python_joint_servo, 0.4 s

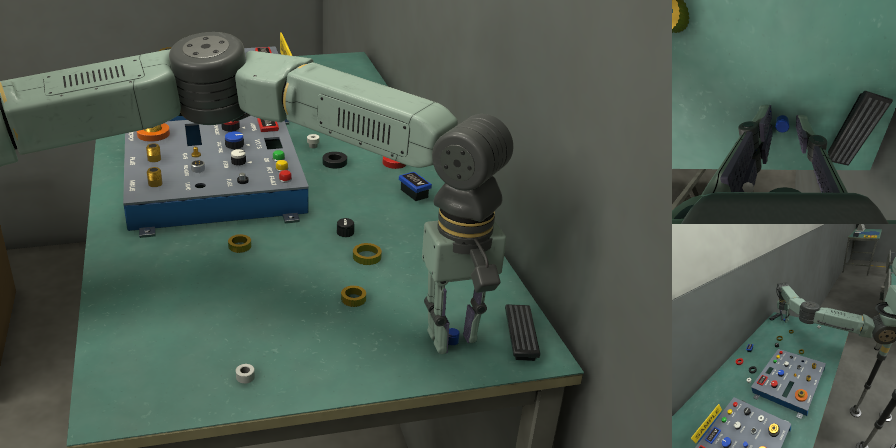R joints 5 96 96 63 81 87 41, 755 -382 19, 0 -1 -100, 95 -31 0, 30. Torso joints 619. Base. Camera 220 -1000 664, 43 74 -52, 87 -50 1
arm.servo_j([0.079, 1.684, 1.674, 1.093, 1.419, 1.524, 0.719])
arm.gripper.move(0.030)
torso.move(0.619)
base.move(0.000, 0.000, 0.000)

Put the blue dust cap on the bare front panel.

arm.gripper.move(0.012)
